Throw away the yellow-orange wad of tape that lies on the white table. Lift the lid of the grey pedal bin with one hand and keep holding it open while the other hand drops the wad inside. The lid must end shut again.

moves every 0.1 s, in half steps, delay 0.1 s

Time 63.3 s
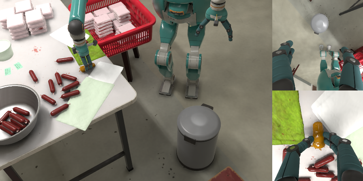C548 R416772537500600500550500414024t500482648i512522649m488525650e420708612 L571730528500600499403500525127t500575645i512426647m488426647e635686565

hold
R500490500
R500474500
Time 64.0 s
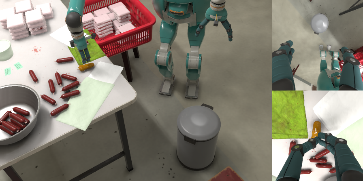C548 R416759537500600500550500414000t500500642i512508646m488510645e421704612 L571730528500600499403500525127t500575645i512426647m488426647e635686565

R501458498
hold
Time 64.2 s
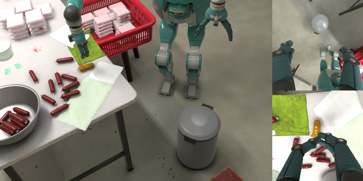C548 R416753537500600500550500414000t500500642i512508646m488510645e422702612 L571730528500600499403500525127t500575645i512426647m488426647e635686565

R500500500
hold
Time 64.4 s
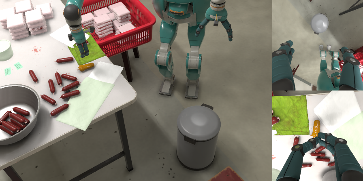C548 R416752537500600500551500414000t500500642i512508646m488510645e422701612 L571730528500600499403500525127t500575645i512426647m488426647e635686565

Rt500488502i500509501m500510501
Rt500485502i500511500m500513501
Rt500484502i500512500m500513501
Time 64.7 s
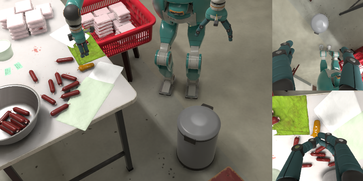C548 R416752537500600500550500414000t500499643i512509646m488511645e422701612 L571730528500600499403500525127t500575645i512426647m488426647e635686565

Rt500483502i500513501m500514501
Rt500482501i500514500m500513500
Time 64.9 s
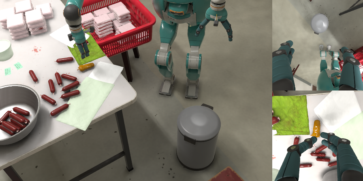C548 R416752537500600500550500414014t500488644i512517646m488520646e422701612 L571730528500600499403500525127t500575645i512426647m488426647e635686565

Rt500482501i500513501m500510500
hold
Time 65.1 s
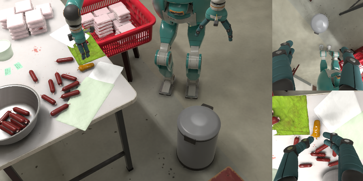C548 R416752537500600500550500414030t500478645i512524647m488527647e422701612 L571730528500600499403500525127t500575645i512426647m488426647e635686565

hold
hold
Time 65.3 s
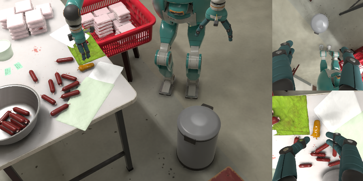C548 R416752537500600500550500414046t500468646i512531647m488532647e422701612 L571730528500600499403500525127t500575645i512426647m488426647e635686565

hold
hold
R499514502500510500500t500498500i500502500m500502500e499498504
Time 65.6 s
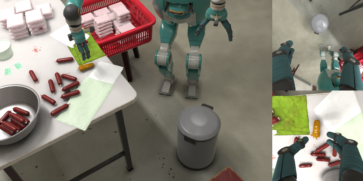C548 R416752537500600500550500414049t500466646i512533647m488533647e422701612 L571730528500600499403500525127t500575645i512426647m488426647e635686565

R497530503500520500500
R493546505500528500500m500502500
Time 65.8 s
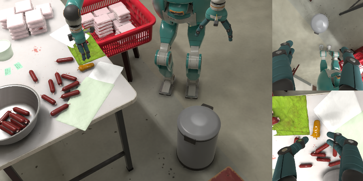C548 R416753537500600500548500412050t500466646i512533647m488533647e422701612 L571730528500600499403500525127t500575645i512426647m488426647e635686565

R493556505500532500500
R496562505500522500500
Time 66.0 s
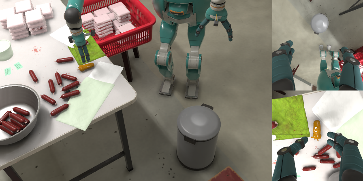C548 R415758538500600500539500408052t500465646i512534647m488534647e421702613 L571730528500600499403500525127t500575645i512426647m488426647e635686565

R497560503
R499546502
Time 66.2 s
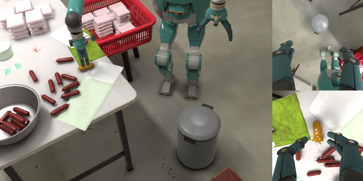C548 R415764538500600500530500405053t500465646i512534647m488534646e420705613 L571730528500600499403500525127t500575645i512426647m488426647e635686565

R500530500
R500516500
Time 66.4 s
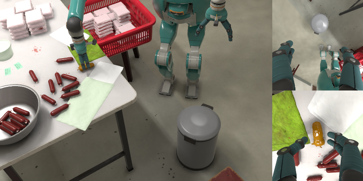C548 R415770538500600500530500405053t500465646i512534647m488534646e420707613 L571730528500600499403500525127t500575645i512426647m488426647e635686565

R500508500
hold
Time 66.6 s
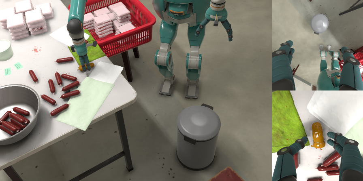C548 R415772538500600500530500405053t500465646i512534647m488535646e419708613 L571730528500600499403500525127t500575645i512426647m488426647e635686565

hold
hold
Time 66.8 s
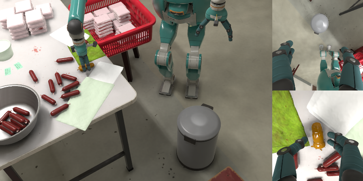C548 R415772538500600500530500405053t500465646i512534647m488535646e419708613 L571730528500600499403500525127t500575645i512426647m488426647e635686565

Rt500518500i500487501m500487501
Rt500517500i500487500m500488501
Rt500517500i500486500m500487501
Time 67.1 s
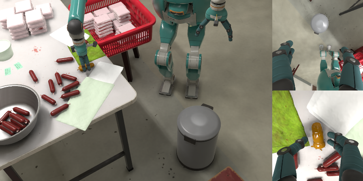C548 R415772538500600500530500405049t500467646i512533647m488533647e419708613 L571730528500600499403500525127t500575645i512426647m488426647e635686565

Rt500518498i500485498m500486499
Rt500518497i500486498m500485498
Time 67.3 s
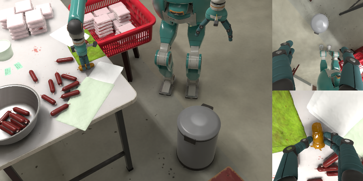C548 R415772538500600500530500405027t500480646i512523647m488525648e419708613 L571730528500600499403500525127t500575645i512426647m488426647e635686565

Rt500519496i500485497m500485497
Rt500522493i500485496
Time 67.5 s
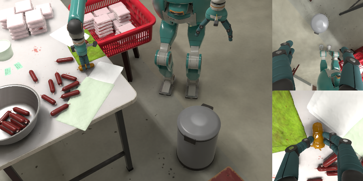C548 R415772538500600500530500405023t500482647i512520648m488524649e419708613 L571730528500600499403500525127t500575645i512426647m488426647e635686565

Rm500485496
Ri500485496
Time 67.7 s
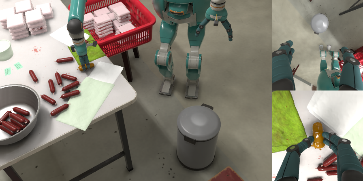C548 R415772539500600500530500405022t500482648i512520648m488524649e419708613 L571730529500600499403500525127t500575645i512426647m488426647e635686565

Rm500484496
hold
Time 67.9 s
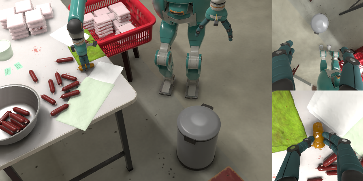C548 R415772539500600500530500405022t500483648i512520649m488524649e419708613 L571730528500600499403500525127t500575645i512426647m488426647e635686565

hold
R501492498
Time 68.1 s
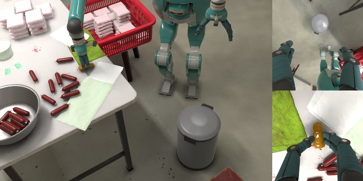C548 R415772539500600500530500405022t500483648i512520649m488524649e419708613 L571730529500600499403500525127t500575645i512426647m488426647e635686565

R501474498e504484501
R498450499e507474501
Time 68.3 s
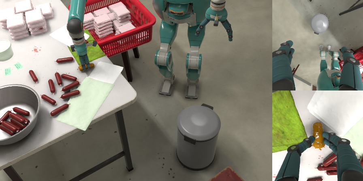C548 R415771538500600500530500405013t500489647i512517648m488521649e419707613 L571730529500600499403500525127t500575645i512426647m488426647e635686565

R498428499t500510496
R500420500
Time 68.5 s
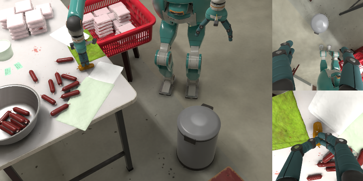C548 R415766538500600500530500405000t500500642i512508646m488511646e420705613 L571730528500600499403500525127t500575645i512426647m488426647e635686565

R502430501
R500458500
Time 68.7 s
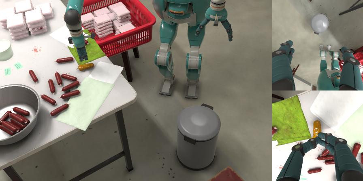C548 R415757538500600500530500405000t500501642i512508646m488510646e421702613 L571730528500600499403500525127t500575645i512426647m488426647e635686565

hold
hold
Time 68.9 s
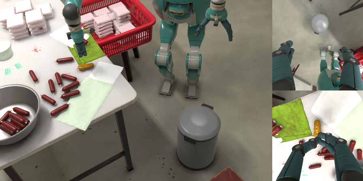C548 R415752538500600500530500405000t500501642i512509646m488510646e422700613 L571730528500600499403500525127t500575645i512426647m488426647e635686565

hold
Rt500485501i500511500m500512500
Rt500485502
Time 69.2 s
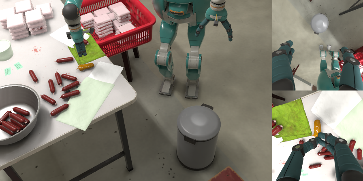C548 R415752538500600500530500405000t500502642i512509646m488510646e422700613 L571730528500600499403500525127t500575645i512426647m488426647e635686565

Rt500484502i500512500m500512500
Rt500481503i500514501m500514501
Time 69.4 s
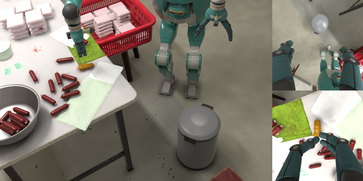C548 R415752538500600500530500405006t500493643i512514646m488517646e422700613 L571730528500600499403500525127t500575645i512426647m488426647e635686565

Rt500481502i500513501m500511501
Rt500484501
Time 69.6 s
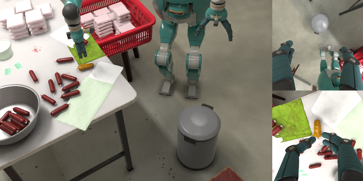C548 R415752538500600500530500405020t500484644i512521646m488523646e422700613 L571730528500600499403500525127t500575645i512426647m488426647e635686565

Rt500490500
hold
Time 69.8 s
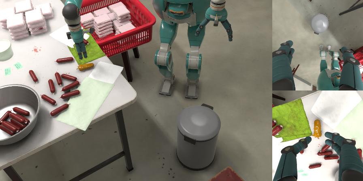C548 R415752538500600500530500405040t500472646i512528647m488529647e422700613 L571730528500600499403500525127t500575645i512426647m488426647e635686565

hold
hold
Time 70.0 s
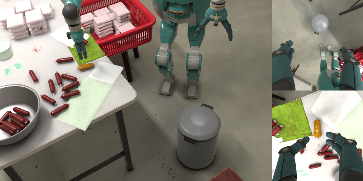C548 R415752538500600500530500405046t500468646i512530647m488531647e422700613 L571730528500600499403500525127t500575645i512426647m488426647e635686565

hold
R498522499500504500500t500501500
R497546500500506500500
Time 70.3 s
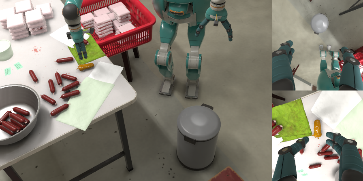C548 R415752538500600500530500405046t500468646i512530647m488531647e422700613 L571730528500600499403500525127t500575645i512426647m488426647e635686565

R496568499500506500500
R496576499500506500500e493522502
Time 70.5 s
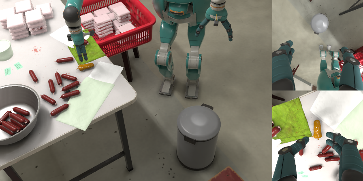C548 R415757538500600500528500404045t500468646i512530647m488531647e421702613 L571730528500600499403500525127t500575645i512426647m488426647e635686565

R497570500500504500500
R498554499
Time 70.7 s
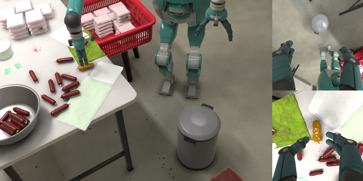C548 R414765538500600500526500403045t500468646i512530647m488531647e420705613 L571730528500600499403500525127t500575645i512426647m488426647e635686565

R500536500
R500524500
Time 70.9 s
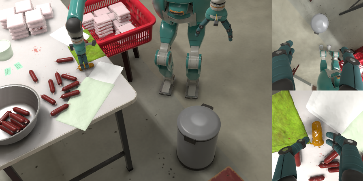C548 R414771538500600500525500403045t500468646i512530647m488531647e420707613 L571730528500600499403500525127t500575645i512426647m488426647e635686565

R500512500
R500506500
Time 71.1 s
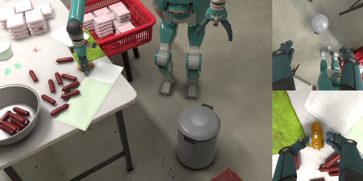C548 R414774538500600500525500403045t500468646i512530647m488531647e420708613 L571730528500600499403500525127t500575645i512426647m488426647e635686565

hold
hold
Rt500504500i500496500m500495500
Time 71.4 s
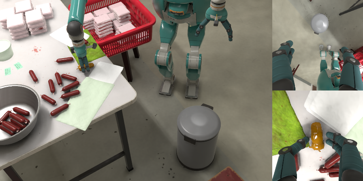C548 R414774538500600500525500403045t500469645i512530647m488531647e420708612 L571730528500600499403500525127t500575645i512426647m488426647e635686565

Rt500505500i500495500
Ri500495500m500494500
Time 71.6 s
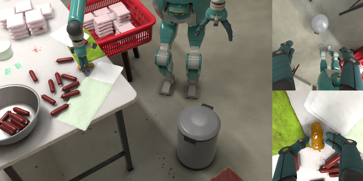C548 R414774538500600500525500403042t500470645i512529647m488529647e420708612 L571730528500600499403500525127t500575645i512426647m488426647e635686565

Rt500505500i500495500m500494500
Rt500505500i500495500m500494500
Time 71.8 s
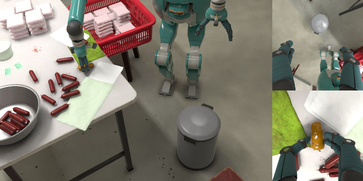C548 R414774538500600500525500403037t500472645i512526647m488526647e420708612 L571730528500600499403500525127t500575645i512426647m488426647e635686565

Rt500505500i500495500m500494500
Rt500501500i500495500m500499500
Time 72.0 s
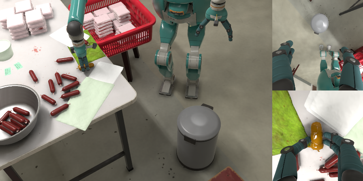C548 R414774538500600500525500403032t500474646i512523647m488523647e420708612 L571730528500600499403500525127t500575645i512426647m488426647e635686565

Ri500495500
Ri500495500
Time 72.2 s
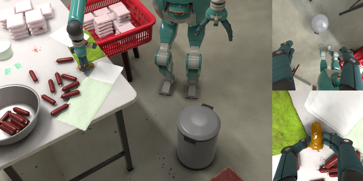C548 R414774538500600500525500403031t500474646i512521647m488523647e420708612 L571730528500600499403500525127t500575645i512426647m488426647e635686565

Rt500504499i500498499m500495499
Rt500510498i500495498m500492498
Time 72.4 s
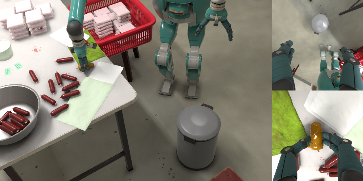C548 R414774538500600500525500403031t500474646i512520647m488523647e420708612 L571730528500600499403500525127t500575645i512426647m488426647e635686565

Rt500515495i500491496m500488496
hold
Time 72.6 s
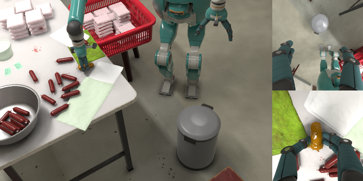C548 R414774538500600500525500403029t500475646i512520647m488522647e420708612 L571730528500600499403500525127t500575645i512426647m488426647e635686565

Ri500491497
Rm500489497
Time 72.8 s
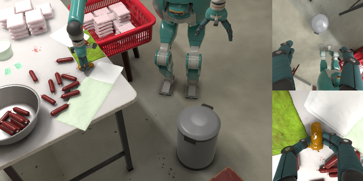C548 R414774538500600500525500403028t500475645i512519646m488521647e420708612 L571730528500600499403500525127t500575645i512426647m488426647e635686565

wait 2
R500494500
R500482500
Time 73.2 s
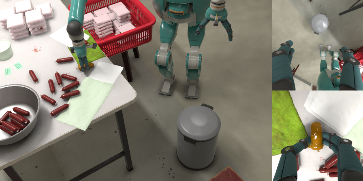C548 R414774538500600500525500403028t500476645i512519646m488521647e420708613 L571730528500600499403500525127t500575645i512426647m488426647e635686565

R500462500
R500444500
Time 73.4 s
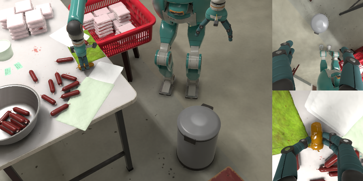C548 R414773538500600500525500403028t500476645i512519646m488521647e420708613 L571730528500600499403500525127t500575645i512426647m488426647e635686565

R500440500
R500446500e507478501
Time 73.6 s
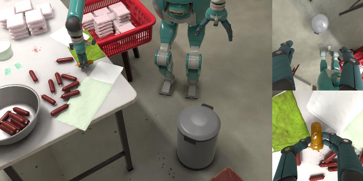C548 R414767538500600500525500403028t500476645i512519646m488521647e420706613 L571730528500600499403500525127t500575645i512426647m488426647e635686565

R500468500e507480501
R500488500e503494500
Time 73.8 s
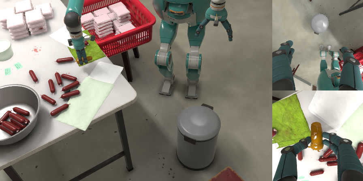C548 R414761538500600500525500403028t500476645i512519646m488521647e421704613 L571730528500600499403500525127t500575645i512426647m488426647e635686565

hold
R500500500500502500500
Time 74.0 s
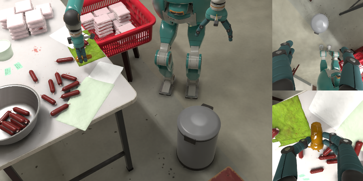C548 R414759538500600500525500403028t500476645i512519646m488521647e421703613 L571730528500600499403500525127t500575645i512426647m488426647e635686565

R500502500
hold
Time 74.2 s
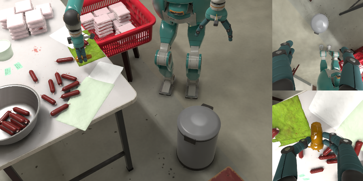C548 R414759538500600500525500403028t500476645i512519646m488521647e421703613 L571730528500600499403500525127t500575645i512426647m488426647e635686565

hold
hold
R523498503497492503500 L502526504499498504500t500492500i500509500m500509500
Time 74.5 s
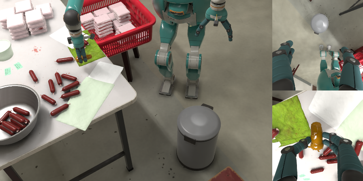C548 R414759538500600500525500403028t500476645i512519646m488521647e421703613 L571730528500600499403500525127t500575645i512426647m488426647e635686565

R552494506493482505500 L505554509500496510500t500488500i500512500m500512500
R579490508489474507500 L509582515500494516500t500488500i500511500m500511500
